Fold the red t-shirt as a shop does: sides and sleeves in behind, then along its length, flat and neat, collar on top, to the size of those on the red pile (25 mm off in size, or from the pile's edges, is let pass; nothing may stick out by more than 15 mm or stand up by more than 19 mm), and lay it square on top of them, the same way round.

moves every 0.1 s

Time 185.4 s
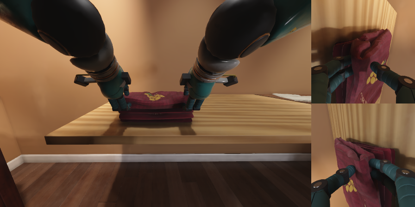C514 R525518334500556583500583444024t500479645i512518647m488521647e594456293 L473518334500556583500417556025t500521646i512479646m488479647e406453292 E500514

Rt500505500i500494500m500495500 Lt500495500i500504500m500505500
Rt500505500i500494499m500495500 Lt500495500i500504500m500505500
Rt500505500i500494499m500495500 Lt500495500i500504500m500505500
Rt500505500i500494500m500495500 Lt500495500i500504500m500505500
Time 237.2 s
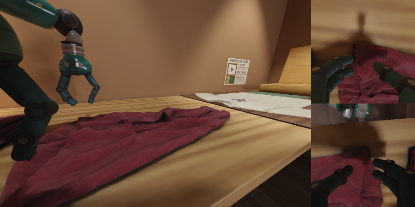C514 R457520269500600500408500462034t500474645i512525647m488525646e521425280 L433520337500600500593500538034t500526645i512475646m488476647e389449279 E500514

R500501500
R500505501500498499500 L499504499500502499500
R501510501501495499500 L499509499500504499500
R501514501501493498500 L499514499500506498500
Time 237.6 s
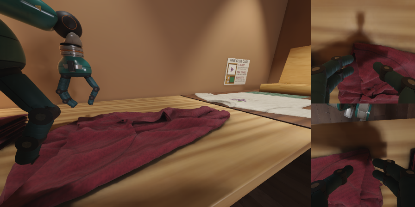C514 R457523269501600501409501459034t500474645i512525647m488525646e520426280 L432522337501600500594499535034t500526645i512475646m488476647e388450279 E500514

R501516501501492498500 L499516499501508498500
R500519502502491498500 L498519498501508497500
R500520502502490497500 L498520498501509497500
R501519501501491497500 L498519499501509497500
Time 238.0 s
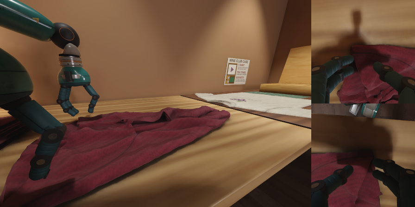C514 R457530270505600503416505447034t500474645i512525647m488525646e516431281 L432530336505600501597495523034t500526645i512475646m488476647e386454278 E500514

R501517501501492498500 L498517499501508497500
R501514501502493499500 L498514499501506498500
R500510501501495499500 L499510499500504499500
R500505500 L500505500500502499500
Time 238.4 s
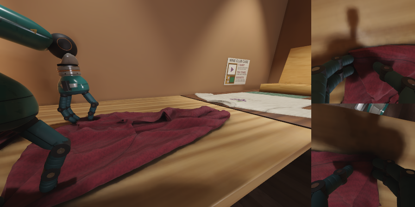C514 R458537270507600505422508438034t500474645i512525647m488525646e514435281 L431536336508600501599492514034t500526645i512475646m488476646e385457278 E500514

Lt500498500i500502500m500502500
Lt500494499i500504499m500504499
Lt500494499i500505499m500505499
hold
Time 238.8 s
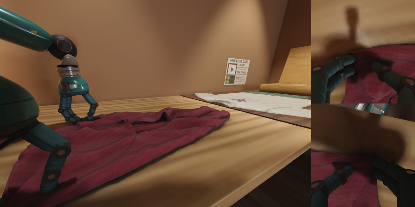C514 R458537270507600505422508438034t500474645i512525647m488524646e514435281 L431537336509600501599491513027t500522645i512478646m488479646e385457278 E500514

Rt500505500i500495500m500496500 Lt500492498i500507499m500507499
R501500501 L502500500t500483494i500514496m500514496
R502500502i500495500m500496500 L503500500t500477489i500519493m500519493
R503501502t500505500i500495500m500496500 L503500500t500480490i500517493m500518493
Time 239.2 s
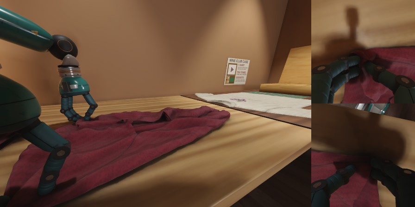C514 R458537270507600505422508438026t500478645i512521647m488521646e514435281 L432537336509600501599491513000t500507640i512490643m488491643e385457278 E500514

R503501502t500505500i500495500m500496500 L502500500t500487494i500513496m500513496
R502500502i500495500m500496500 L503500500
R502500502t500505500i500495500m500495500 L503500501t500487495
R502500502t500505500i500495500 L503500501t500486494i500513495m500513495
